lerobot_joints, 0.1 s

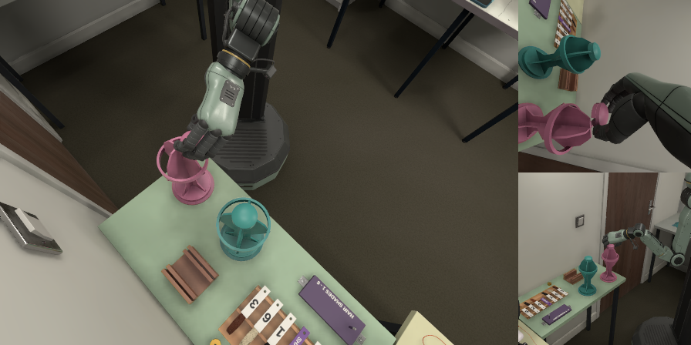R joints -2 -2 134 -30 -82 -25, 531 -114 300, 13 -65 -75, 99 9 9, 44, tips 19 23 149, 27 90 150, 5 83 149, -16 81 145. Torso joints 727. Base. Camera 832 -22 824, -39 8 -92, 2 100 8
{"j1.pos": -1.9, "j2.pos": -2.5, "j3.pos": 134.5, "j4.pos": -29.7, "j5.pos": -81.5, "j6.pos": -25.4, "grip.pos": 38, "thumb_x.pos": 19.1, "thumb_y.pos": 23.0, "thumb_z.pos": 148.5, "index_x.pos": 27.2, "index_y.pos": 89.6, "index_z.pos": 150.4, "middle_x.pos": 5.1, "middle_y.pos": 82.9, "middle_z.pos": 148.9, "ring_x.pos": -15.8, "ring_y.pos": 80.7, "ring_z.pos": 145.3, "t1.pos": 727.2, "forward.pos": 0.0, "left.pos": 0.0, "turn_left.pos": 0.0}

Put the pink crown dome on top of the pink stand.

{"j1.pos": 3.4, "j2.pos": -3.5, "j3.pos": 134.0, "j4.pos": -27.7, "j5.pos": -79.2, "j6.pos": -27.4, "grip.pos": 25, "thumb_x.pos": 21.0, "thumb_y.pos": 36.1, "thumb_z.pos": 146.5, "index_x.pos": 27.1, "index_y.pos": 77.6, "index_z.pos": 148.4, "middle_x.pos": 5.3, "middle_y.pos": 81.9, "middle_z.pos": 148.3, "ring_x.pos": -15.8, "ring_y.pos": 80.7, "ring_z.pos": 145.4, "t1.pos": 727.2, "forward.pos": 0.0, "left.pos": 0.0, "turn_left.pos": 0.0}
